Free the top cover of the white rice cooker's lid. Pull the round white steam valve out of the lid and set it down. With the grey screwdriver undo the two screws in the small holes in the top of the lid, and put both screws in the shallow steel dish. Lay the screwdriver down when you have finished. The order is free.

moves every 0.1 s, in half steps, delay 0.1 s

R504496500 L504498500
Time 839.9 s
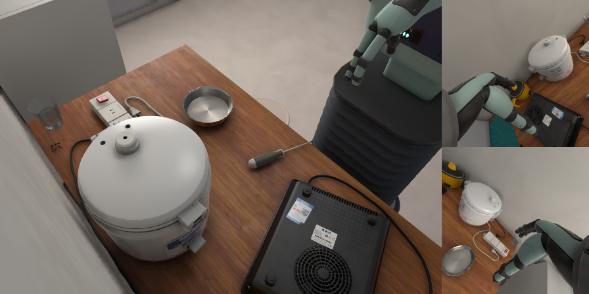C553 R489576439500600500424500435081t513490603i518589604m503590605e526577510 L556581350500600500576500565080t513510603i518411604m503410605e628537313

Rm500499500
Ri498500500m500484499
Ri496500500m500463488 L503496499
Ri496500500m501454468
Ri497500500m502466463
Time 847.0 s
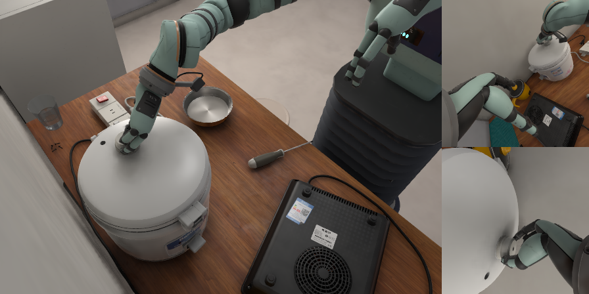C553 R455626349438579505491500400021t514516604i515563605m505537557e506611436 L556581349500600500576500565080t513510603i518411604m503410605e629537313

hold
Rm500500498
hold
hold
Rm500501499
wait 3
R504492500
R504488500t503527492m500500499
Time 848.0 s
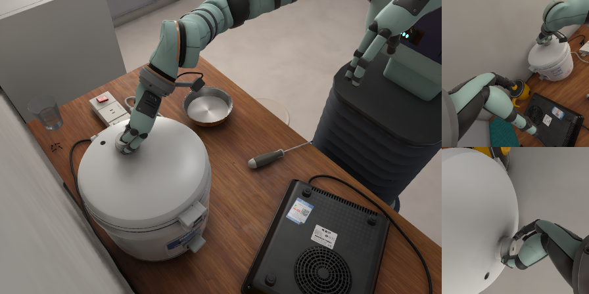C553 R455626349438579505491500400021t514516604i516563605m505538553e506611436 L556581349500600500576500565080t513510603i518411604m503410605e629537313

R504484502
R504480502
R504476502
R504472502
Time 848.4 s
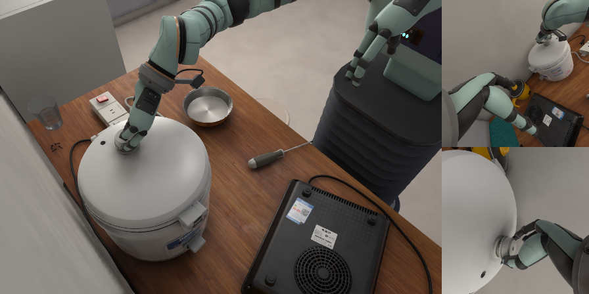C553 R455624349438579505492500400021t513516604i517563605m505538552e506610436 L556581349500600500576500565080t513510603i518411604m503410605e629537313

R502468501t505527492
R502466501
R504466500
R504468500
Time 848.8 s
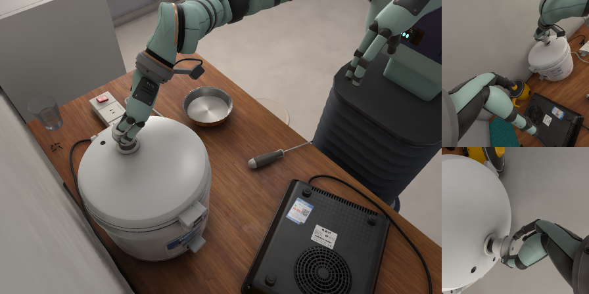C553 R455618349438579505492500400021t514516604i517563605m505538552e506606435 L556581349500600500576500565080t513510603i518411604m503410605e629537313

R502478501
hold
hold
hold
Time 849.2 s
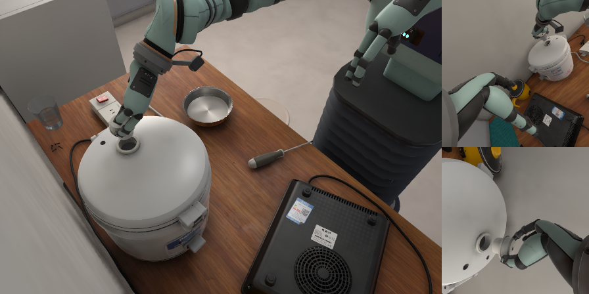C553 R455614349438579505492500400021t515516604i517563605m505538552e505604434 L556581349500600500576500565080t513510603i518411604m503410605e629537313

R521500521500496500500t505527492
R541502544500492500500
R555502565500490500500
R565504576500488500500
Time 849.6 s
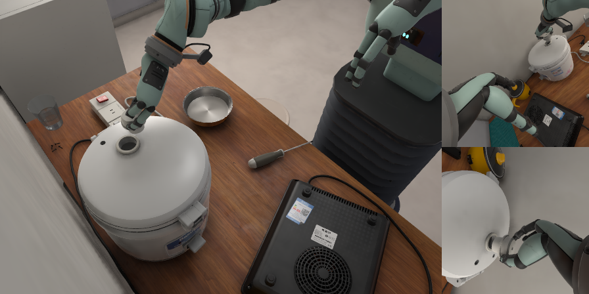C553 R461615355438578503496500400021t517516605i517563605m505538552e504607440 L556581349500600500576500565080t513510603i518411604m503410605e629537313

R570506580501488498500
R570512580501488498500
R565526576501486498500
R560546569502486496500
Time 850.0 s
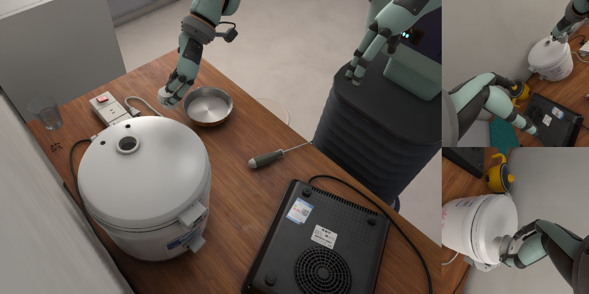C553 R476617373437578496505499400021t518516605i516563605m505538552e504610461 L556581350500600500576500565080t513510603i518411604m503410605e629537313

R545570553502486496500
R534586536501488498500
R525596527501490498500
R519600520503488499500t501527492i500473491e537556533
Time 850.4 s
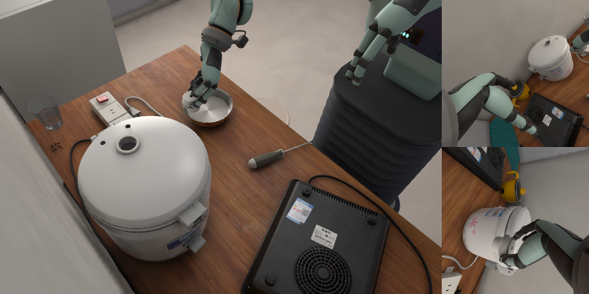C553 R484634383439578490515499401021t518516605i516562605m505538552e510617478 L556581350500600500576500565080t513510603i518411604m503410605e629537313

R516600517502488501500
R517598515500490500500
R515598514500492500500
R512598512500494500500
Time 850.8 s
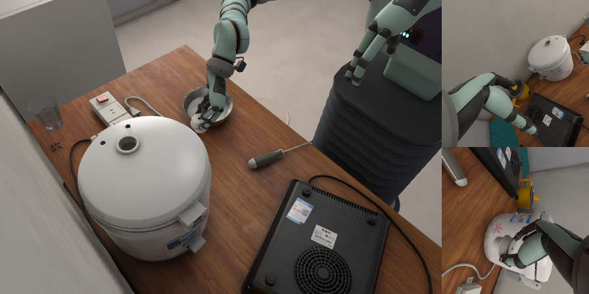C553 R488657386440579486523500403021t518516605i514562605m505538552e518629485 L556581349500600500576500565080t513510603i518411604m503410605e628537313

R509594509500496500500
R506584505t500527492
R504566502500498500500
R504548500
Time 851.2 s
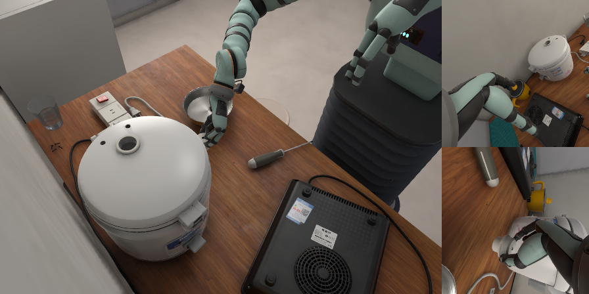C553 R489678388441579484526500403021t518516605i514562605m505538552e525638487 L556581349500600500576500565080t513510603i518411604m503410605e628537313

R504532500
R503522499t499527491
R502510501
hold
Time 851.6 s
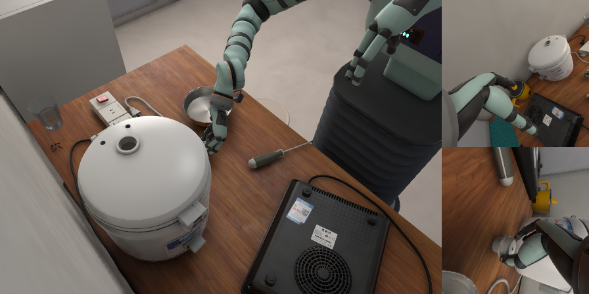C553 R489685388441579484527500404021t516516605i514562605m505538552e528641486 L556581349500600500576500565080t513510603i518411604m503410605e628537313

hold
hold
hold
hold
R503494499
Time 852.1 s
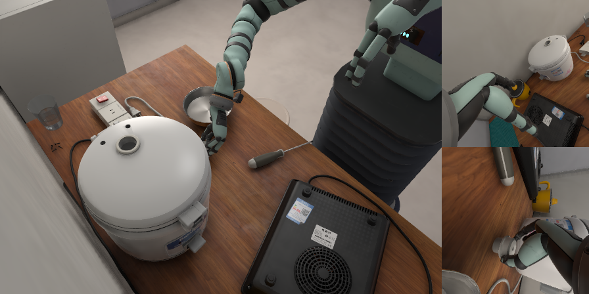C553 R489685388441579484527500404021t515516604i514562605m505538552e528641486 L556581349500600500576500565080t513510603i518411604m503410605e628537313

hold
hold
hold
Rt501525493i501477495m500500501
Rt500513498i500488499m500498510
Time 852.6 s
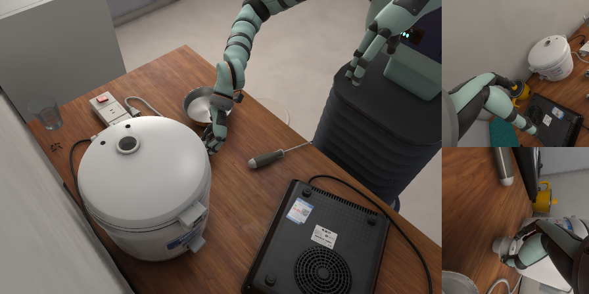C553 R489685388441579484527500404021t515516604i514563605m505538552e528641486 L556581349500600500576500565080t513510603i518411604m503410605e628537313

Rt499499502i501506502m499504531
Rt499483501i504520500m499533548
Rt499477500i503521499m500547541
Rt499480498i505517497m501547519
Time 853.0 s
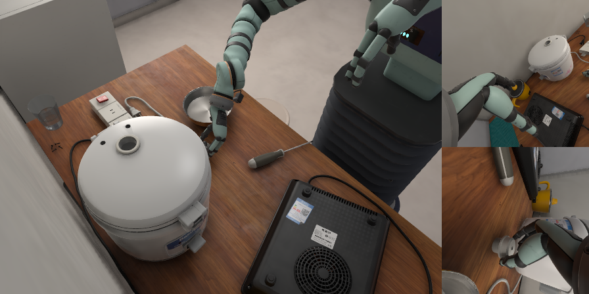C553 R489685388441579484527500404044t514508606i516577607m503552596e528641486 L556581349500600500576500565080t513510603i518411604m503410605e628537313

Rt499486497m501528503
Ri503505499m501513499
Rm501504499
R503484499501498498500t500509501i500494501m501493500e496498498
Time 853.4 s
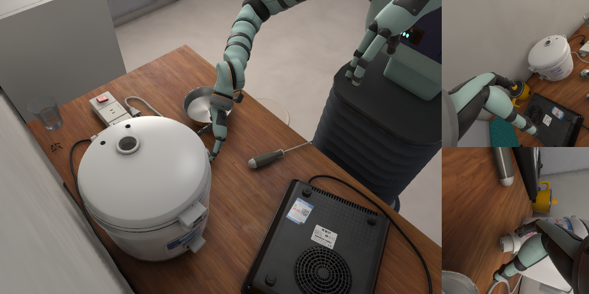C553 R489685388441579484527500404081t513490603i520588605m505590605e528641486 L556581349500600500576500565080t513510603i518411604m503410605e628537313

R502464501503496495500t500516501i500489500m500488500e482480500
R504440500504494487500i500490500m500487500
R511422496508492479500t500505500i500494499m500489500
R525428494513492477500t500503500m500495500
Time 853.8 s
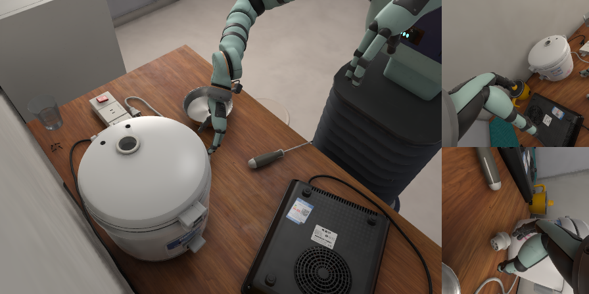C553 R490676388447583484530500405059t513505604i520576606m505577605e524636487 L556581349500600500576500565080t513510603i518411604m503410605e628537313

R542452491518494476500i500497500m500497500
R557476488523498476500t500509500i500498500
R567490486525500476500t500501500i500500499
R570496485525500476500t500504500i500499500m500497500
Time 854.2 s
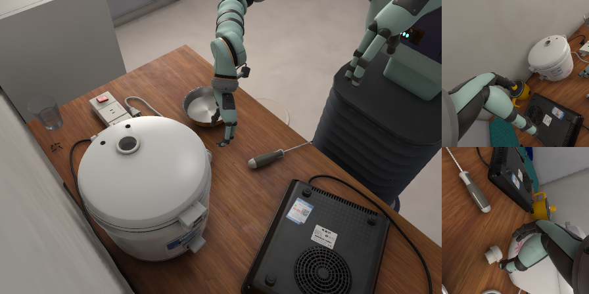C553 R500668386463593496534509406051t513509605i520573606m505573605e515626482 L556581349500600500576500565080t513510603i518411604m503410605e628537313

R569498487525498476500t500497500m500499500
R569500487525498476500
R569500487524500478500i500499500m500501500
R570504485522500477500
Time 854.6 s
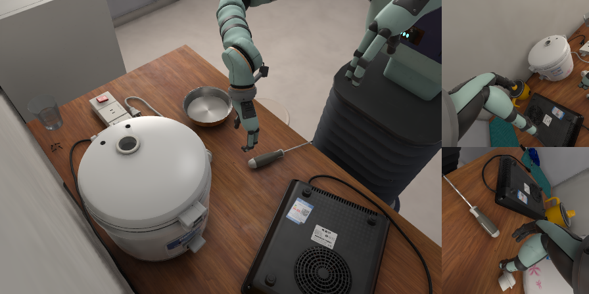C553 R515669384480597513537520409052t513508605i520573606m505571605e511624472 L556581349500600500576500565080t513510603i518411604m503410605e628537313

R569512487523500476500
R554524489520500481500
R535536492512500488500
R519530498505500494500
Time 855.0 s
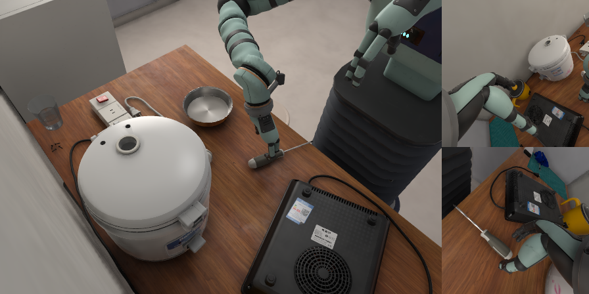C553 R528673381494596529540529413052t513507605i520572606m505572605e510625461 L556581349500600500576500565080t513510603i518411604m503410605e628537313

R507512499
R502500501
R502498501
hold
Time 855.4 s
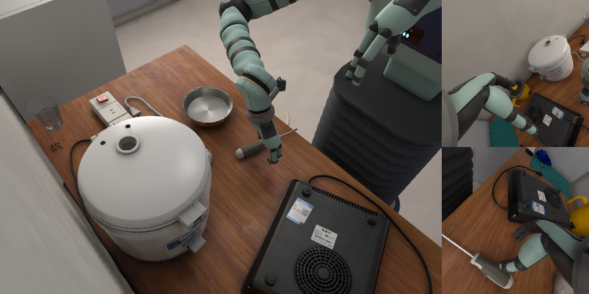C553 R530677381496595530541529413052t513507605i520572606m505572605e511627459 L556581349500600500576500565080t513510603i518411604m503410605e629537313

hold
hold
R489500513500498500500t500501500i500499500m500498500e504506511
R474506525500496500500i501500500m500499500
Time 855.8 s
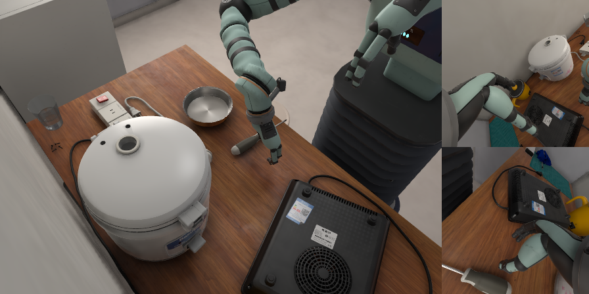C553 R530677382496595530541529414052t513507605i520572606m505572605e511627459 L556581349500600500576500565080t513510603i518411604m503410605e629537313

R462518537500494500500t500508500i500497500m500496500
R458528540500494500500t500502500i500498500m500498500
R474534527t500503500m500498500
R493534510499498502500t501513498i499493499m500493499
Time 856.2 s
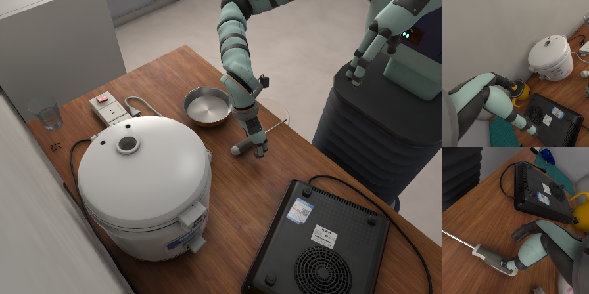C553 R521682389495595530544529415046t513511605i520570606m505569605e512628466 L556581349500600500576500565080t513510603i518411604m503410605e629537313

R500520500t500502500i500499500m500499500
R503504499t500497500i500499500
hold
hold
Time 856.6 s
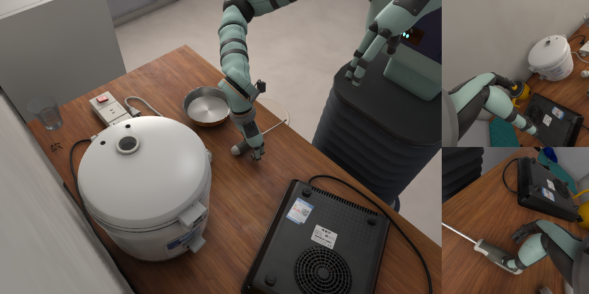C553 R521686390494595529545529415041t513514604i520567605m505567605e513630467 L556581349500600500576500565080t513510603i518411604m503410605e629537313

R502498501
R502502501
R503506499
R503508499
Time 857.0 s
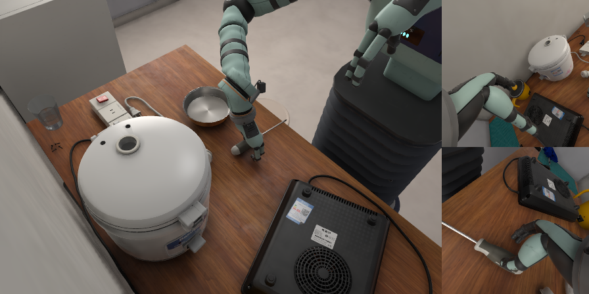C553 R521687390494595529545529415043t513512604i520567605m505568605e513631468 L556581349500600500576500565080t513510603i518411604m503410605e629537313

R502508501
R502496501t499501500
hold
Rt500502500
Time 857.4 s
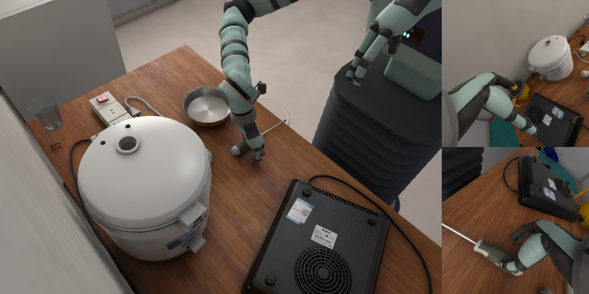C553 R521687389494595530545529416045t513510604i520567605m505568605e514631467 L556581349500600500576500565080t513510603i518411604m503410605e628537313

hold
hold
Rt499502500
R501492503
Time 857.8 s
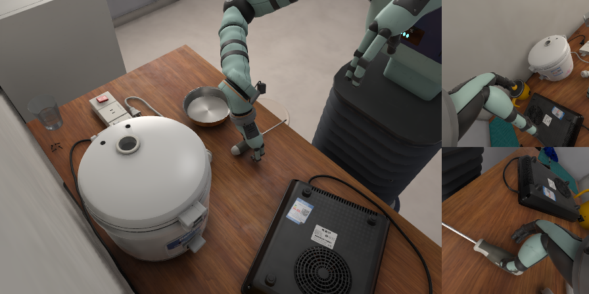C553 R521687390494595530545529415044t513510604i520567605m505568605e514631467 L556581349500600500576500565080t513510603i518411604m503410605e629537313

R498484504500498500500
R494482508500490500500
R487486518501478498500t500499500
R485496522501476498500
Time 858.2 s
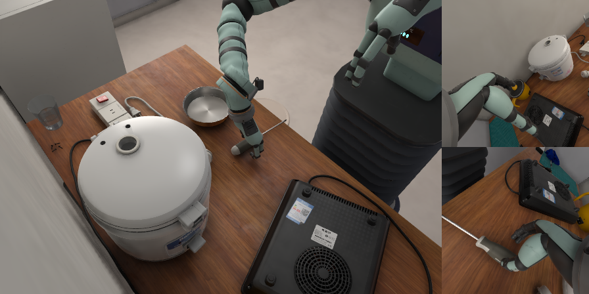C553 R519685391493595529550529418043t512512604i520567605m505568605e513629468 L556581349500600500576500565080t513510603i518411604m503410605e629537313

R489508517500484500500
R496510509500492500500
R501504503
hold
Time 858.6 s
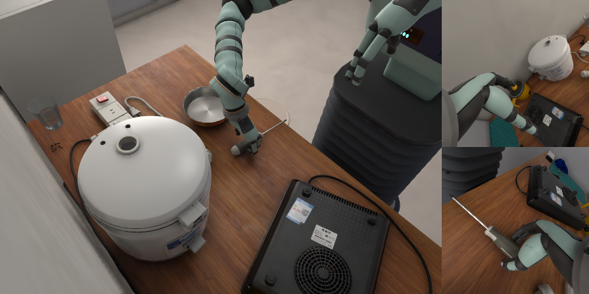C553 R517687394490595528559529424044t512511604i520567605m505568605e513629469 L556581349500600500576500565080t513510603i518411604m503410605e629537313

hold
hold
R503500499
R503506499
R502508501
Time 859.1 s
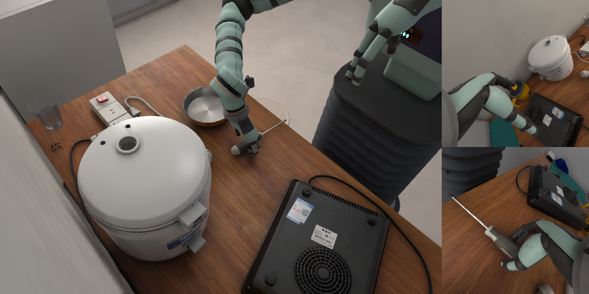C553 R517687394490595528559529424044t512511604i520567605m505568605e513629469 L556581349500600500576500565080t513510603i518411604m503410605e629537313

R500508500
R502508501
R502508501
R502506501
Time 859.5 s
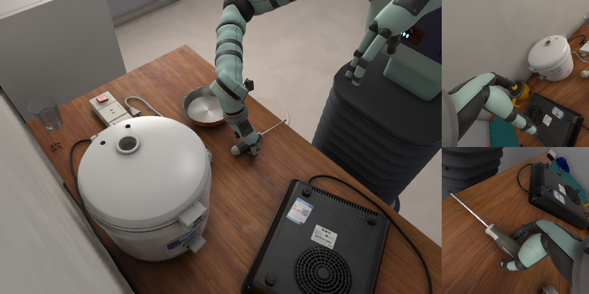C553 R517690394490595528558529424043t512511604i520567605m505567605e513630469 L556581349500600500576500565080t513510603i518411604m503410605e629537313

R502496501i500501500
Rm500502501
hold
hold
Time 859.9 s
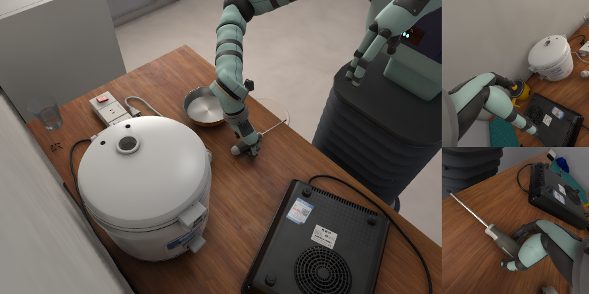C553 R517690394490595528559529424044t512511604i520568605m506567605e513630469 L556581349500600500576500565080t513510603i518411604m503410605e628537313

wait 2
R502498501502500501500t501502500i500498500m500498500
R502498501501500503500t501505500i500495500m500495500
hold
R502498501t500505500i500495500m500495500
